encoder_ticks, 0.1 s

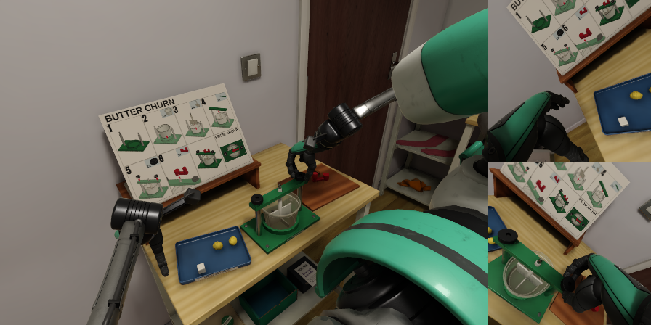R joints 126 45 -115 127 -115 67 -95, 462 -82 146, 0 1 -100, 100 7 0, 22, tips 12 33 124, 26 68 125, 6 71 125, -10 40 62, -21 40 56. L joints 41 87 -33 119 67 -60 36, 491 357 125, 0 0 -100, -100 -1 0, 96, tips 15 12 123, 21 -106 124, 4 -106 125, -13 -107 122, -28 -104 102. Torso joints 228. Base. Camera 17 407 601, 71 -47 -52, -59 -80 -8
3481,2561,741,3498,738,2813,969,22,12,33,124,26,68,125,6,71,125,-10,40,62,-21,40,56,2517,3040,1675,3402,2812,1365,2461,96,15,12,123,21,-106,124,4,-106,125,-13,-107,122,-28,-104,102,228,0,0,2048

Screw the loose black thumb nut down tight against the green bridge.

3476,2510,753,3480,748,2903,1109,7,22,72,104,21,47,118,5,50,116,-10,40,59,-21,39,54,2517,3039,1675,3402,2811,1363,2462,96,15,12,123,21,-106,124,4,-106,125,-13,-107,122,-28,-104,102,228,0,0,2048
